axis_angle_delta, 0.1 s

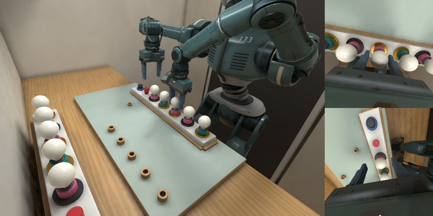R 330 -243 992, 0 0 -100, -100 2 0, 70. L 330 -54 926, 1 0 -100, -5 -100 0, 52. Base. Camera 775 403 1287, -54 -66 -52, -80 60 5

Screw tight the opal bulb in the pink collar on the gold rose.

right position: 0.0 0.0 0.0; rotation: -0.08 1.00 -0.04 0.1
left position: 0.0 0.0 0.0; rotation: -0.03 0.00 1.00 3.3
base: 0.0 0.0 0.0
